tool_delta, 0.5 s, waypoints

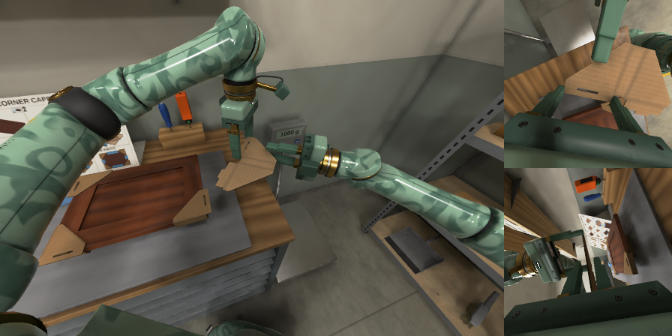R 48 273 330, -96 0 29, 0 100 0, 22. L -23 262 353, 0 100 0, -30 0 -95, 84. Base. Head 12 45. Camera 490, 0 71 71, 100 0 0

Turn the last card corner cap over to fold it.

R500500519500501500478 L500500500500500500494 B500500500 E500500
